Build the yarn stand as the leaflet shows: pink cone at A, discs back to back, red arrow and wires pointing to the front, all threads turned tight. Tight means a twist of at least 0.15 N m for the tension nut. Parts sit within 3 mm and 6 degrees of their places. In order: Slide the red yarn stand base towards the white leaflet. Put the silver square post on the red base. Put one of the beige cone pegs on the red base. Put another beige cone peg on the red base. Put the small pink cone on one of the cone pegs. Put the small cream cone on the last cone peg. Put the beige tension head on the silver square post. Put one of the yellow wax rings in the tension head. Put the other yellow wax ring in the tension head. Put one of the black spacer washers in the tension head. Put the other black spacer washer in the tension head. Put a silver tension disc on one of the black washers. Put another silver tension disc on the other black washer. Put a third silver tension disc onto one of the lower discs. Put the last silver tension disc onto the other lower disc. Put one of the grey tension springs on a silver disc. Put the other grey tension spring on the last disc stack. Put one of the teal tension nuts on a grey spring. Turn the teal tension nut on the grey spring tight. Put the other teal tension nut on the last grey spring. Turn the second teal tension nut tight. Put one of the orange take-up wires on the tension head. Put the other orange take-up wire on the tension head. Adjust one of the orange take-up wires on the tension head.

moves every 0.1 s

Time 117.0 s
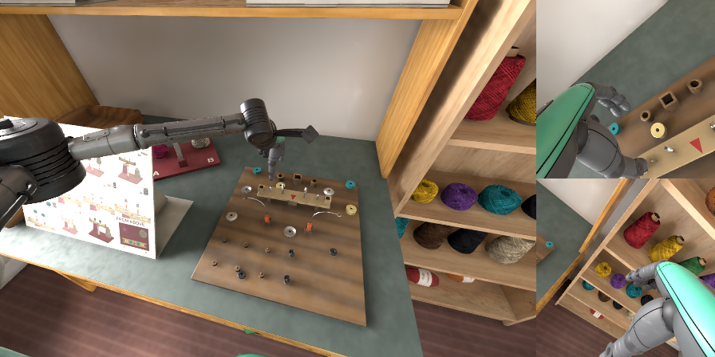C544 R607519284500600499522501598096t515488623i521606624m504606625r487607622l472604602e626528204 L505599364500600500475500403068t515495625i524411626m506412626r490460566l479461560e419544307 E512539

L497499499500501500500 B501493506
B501493505
L498500501 B501494503
L499500501 B501496502
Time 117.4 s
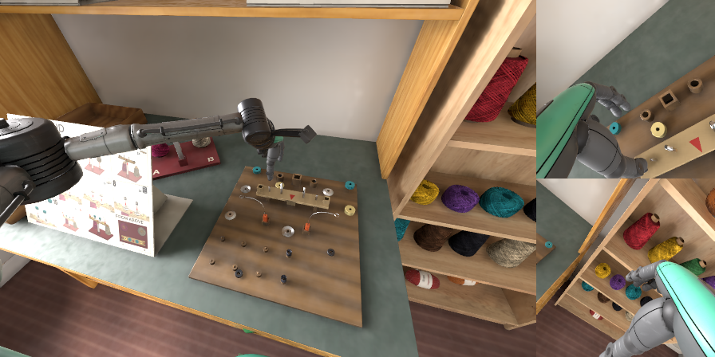C544 R606521281500600499522501598096t515488623i521606624m504606625r487607622l472604602e625530200 L503601361500600500474500404068t515495625i524411626m506412626r490460566l479461560e417546304 E512539

B501498502
hold
hold
hold
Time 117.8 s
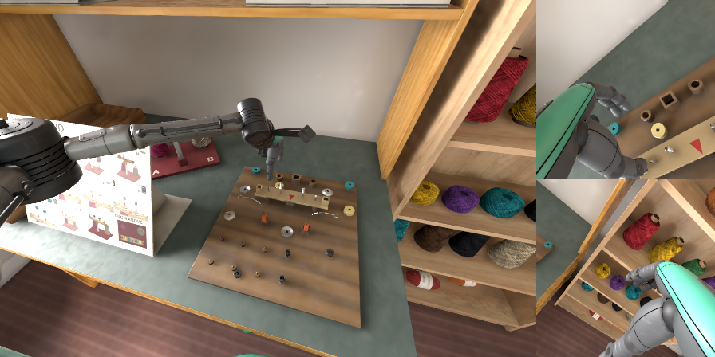C544 R606521281500600499522501598096t515488623i521606624m504606625r487607622l472604602e624530200 L503601361499600500474500404068t515495625i524411626m506412626r490460566l479461560e417546304 E512539

hold
hold
L501494499t500497500i500503500m500504500
L502490498t500496500i500504500m500505500
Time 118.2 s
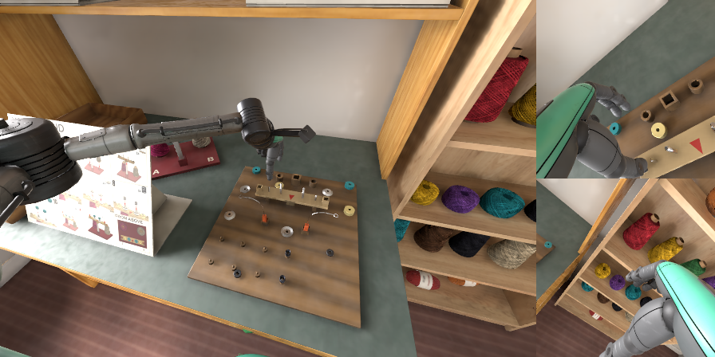C544 R606521281500600499522501598096t515488623i521606624m504606625r487607622l472604602e624530200 L503600361499600500474500404067t515494625i524412626m506412626r490460566l479461560e417546304 E512539

L507488494m500505500
L513494488t500496500i500504500m500503500
L522505481500501500500t500496500i499502500r500500499l500500499
L528517476t500499500r499500500l500499500
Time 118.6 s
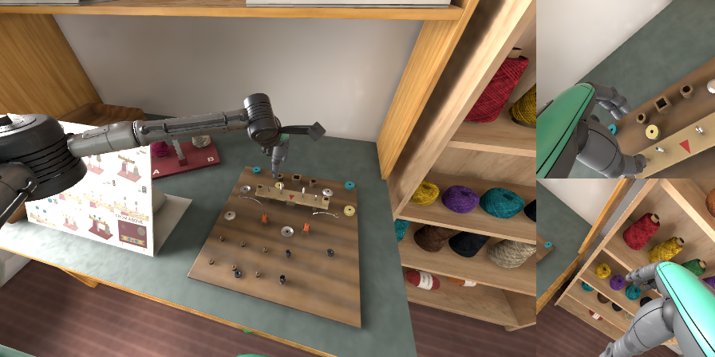C544 R606521281500600499522501598096t515488623i521606624m504606625r487607622l472604602e625530200 L508598357500600500473500404057t515489625i524417626m506417626r490460566l479461560e419546305 E512539

L528528476500501500500t500498500i500502500m500502500
L523531480500501500500t499500500i500501500m500501500e516513503
L513528487e511510501
L506518494m500499500
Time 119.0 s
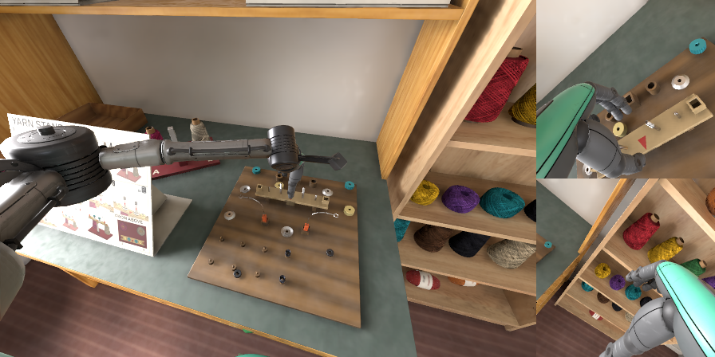C544 R606521281500600499522501598096t515488623i521606624m504606625r487607622l472604602e624530200 L516608349499600500472500404055t515488625i524418626m506418626r490460566l479460560e426551307 E512539

L501510499
hold
L500500500
hold
hold
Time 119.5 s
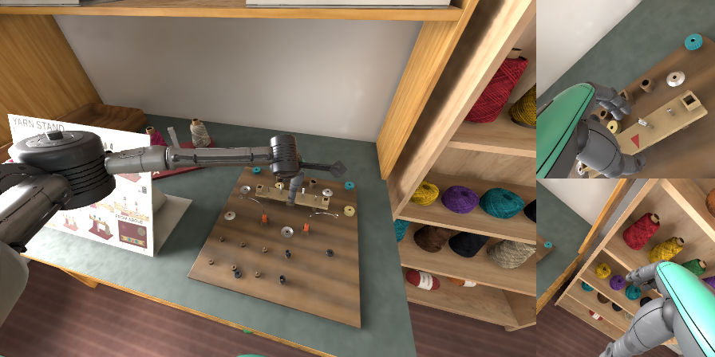C544 R606521281500600499522501598096t515488623i521606624m504606625r487607622l472604602e625531201 L517612348500600500472500404056t515488625i523418626m506417626r490460566l479460560e426552306 E512539

L500503500
L500506500
L499511500500501499500
L499513500
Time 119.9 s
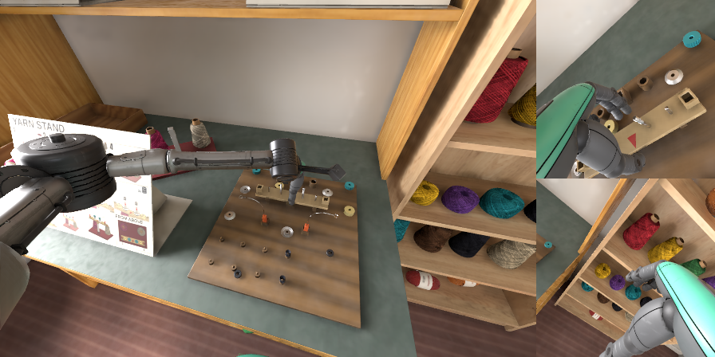C544 R606521281500600499522501598096t515488623i521606624m504606625r487607622l472604602e625531201 L517615348500600500471500404056t515488625i523418626m506417626r490460566l479460560e426553306 E512539

L499513500
L500509500
L500505500
hold
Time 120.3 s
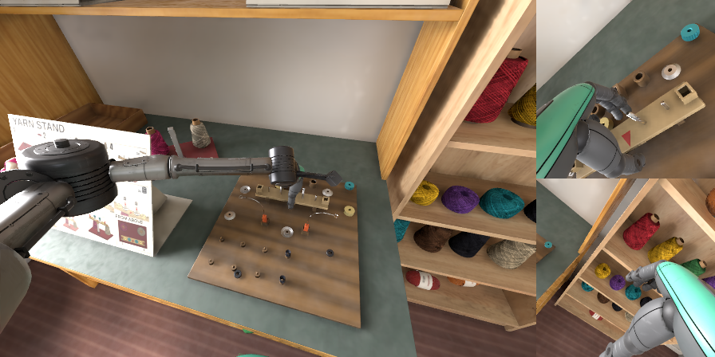C544 R606521281500600499522501598096t515488623i521606624m504606625r487607622l472604602e625531201 L517618348500600500471500404056t515488625i523418626m506417626r490460566l479460560e426555306 E512539

hold
Lt500498500i500502500m500503500l500501500
Lt500496500i500505500m500505500
Lm500505500
Lt500496500i500505500m500506500
Lt500496500i500505500m500506500
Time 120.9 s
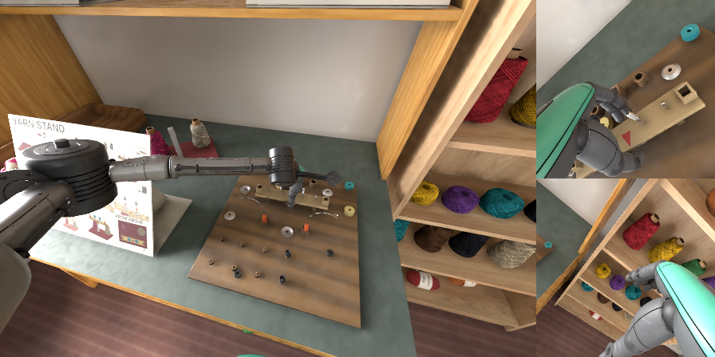C544 R606521281500600499522501598096t515488623i521606624m504606625r487607622l472604602e625531201 L517618348500600500471500404047t515485625i523423626m506423626r490460566l478461560e426555306 E512539

Lt500496500i500505500m500506500
Lt500496500i500506500m500506500
Lt500495500i500506500m500500499
Lt500495500i500506500
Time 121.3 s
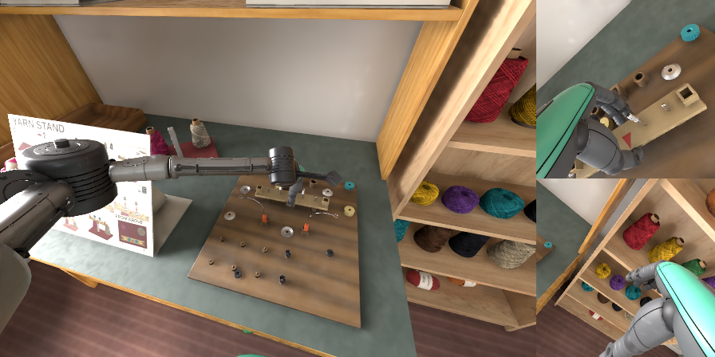C544 R606521281500600499522501598096t515488623i521606624m504606625r487607622l472604602e625531201 L517618348501600500471500404038t515481625i524429626m506428626r490460566l478461560e426555306 E512539

Lt500495499i500502499m500503499
Lt501490498i499505499m500507499r501500497l501499498
Lt501485497i499507498m500509499
Li499508498m500507498l501499497
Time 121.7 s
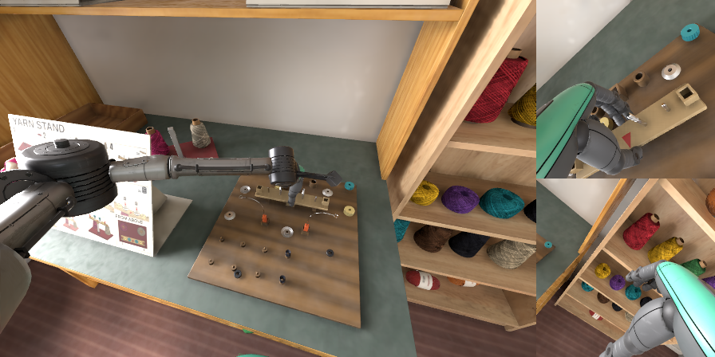C544 R606521281500600499522501598096t515488623i521606624m504606625r487607622l472604602e625531201 L517618348501600500471500404036t515480625i523429626m506429625r490460564l479461558e426556306 E512539

Lt501484497i499509498m500508498r500500497l501500497
hold
Lr500500497l500500498
Lr500500497l500500498
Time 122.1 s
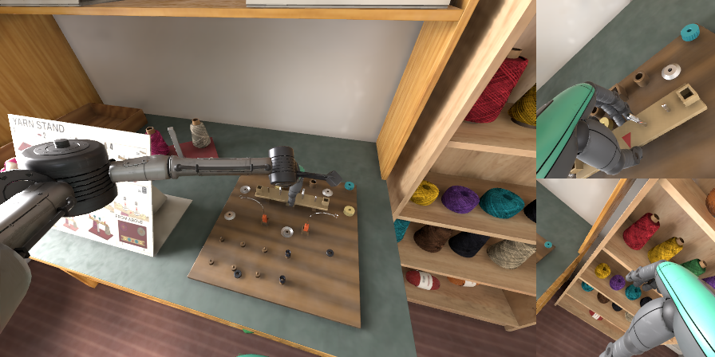C544 R606521281500600499522501598096t515488623i521606624m504606625r487607622l472604602e625531201 L517618348500600500471500404035t515480625i523430625m506430625r491460561l479460555e426556306 E512539

hold
L500497500r500499497l500499498
L500493500
L496486502
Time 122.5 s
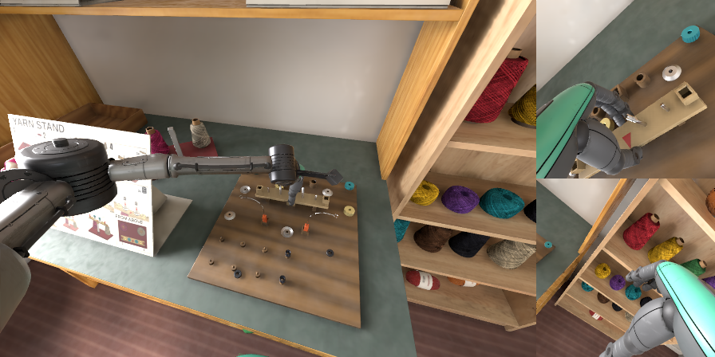C544 R606521281500600499522501598096t515488623i521606624m504606625r487607622l472604602e625531201 L517617348501600500471500404035t515480625i523430625m506430625r491459558l479459553e426555306 E512539

L489480506r499499499l500499498
L477475512500499500500e481485498
L465471518500497500500e474482495
L455471522500494500500r500499499e470483491
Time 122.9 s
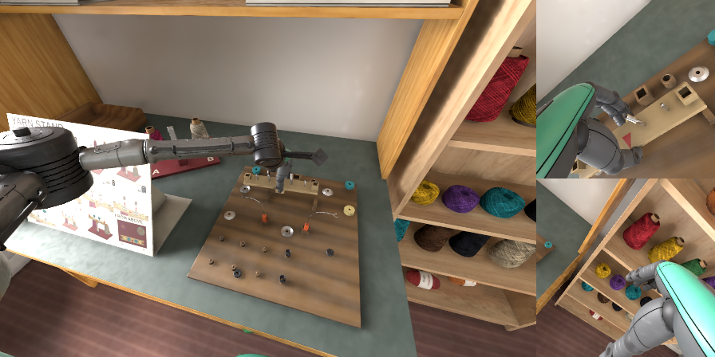C544 R606521281500600499522501598096t515488623i521606624m504606625r487607622l472604602e624530200 L507607354500600500474500404035t515480625i523430625m506430625r490459557l478459551e419550305 E512539

L452472523500492500500e470485489
L451475524500490501500e474487489
L450476524500489501500e477489489
L450475525500487500500e480490489
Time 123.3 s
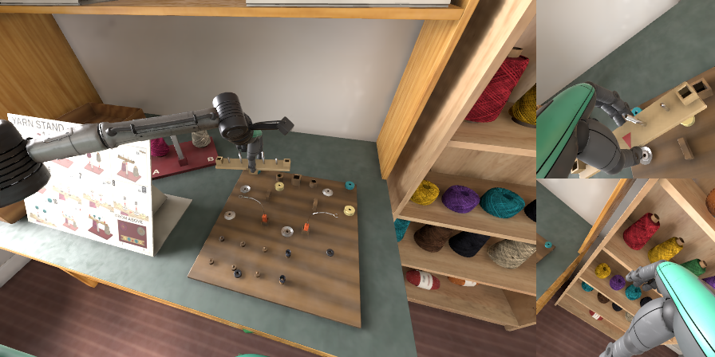C544 R606521281500600499522501598096t515488623i521606624m504606625r487607622l472604602e625530200 L487597363500600501487501401035t515480625i523430625m506430625r490458556l478459551e408545300 E512539

L450477525500486500500e483490490
L450477525500486501500e484490490
L449478525500486501500e488491492
L449480525500486501500e489492492
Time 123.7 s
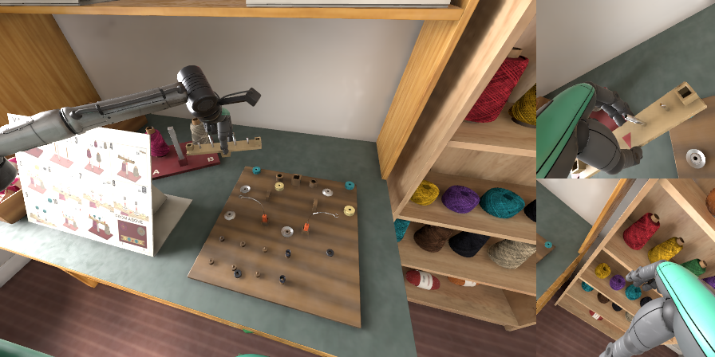C544 R606521281500600499522501598096t515488623i521606624m504606625r487607622l472604602e625530200 L470590373499600500504500400035t515480625i523430625m506430625r490458556l478459551e402541296 E512539

L449479525500486500500
L449481525500486500500
L449481525500487501500
L448482525501489501500
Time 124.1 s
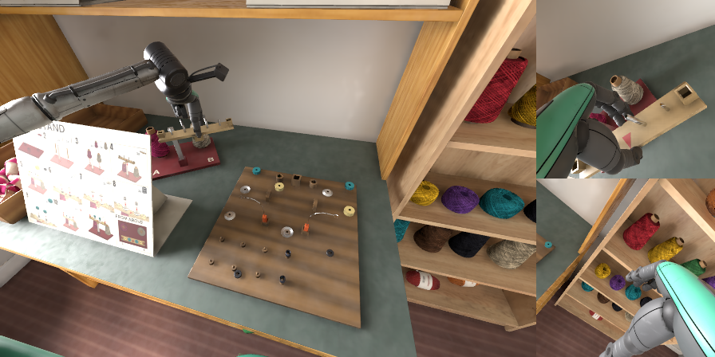C544 R606521281500600499522501598096t515488623i521606624m504606625r487607622l472604602e625531201 L447581385499600500525500403035t515480625i523430625m506430625r490458556l478459551e399539294 E512539

L448483525501491501500
L451486524501494500500e499495500
L456491522500497500500e500494500
L466497517
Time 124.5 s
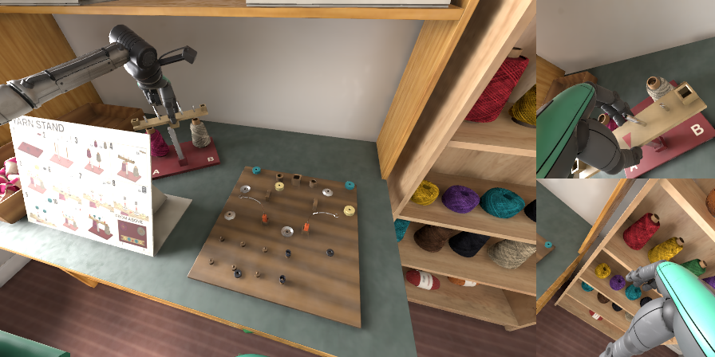C544 R606521281500600499522501598096t515488623i521606624m504606625r487607622l472604602e625530200 L428577394499600500532500405035t515480625i523430625m506430625r490458556l478459551e398537294 E512539

L479501510
L491503505
L497502501501499501500
Lt502484497i500507499m499508497r500499499
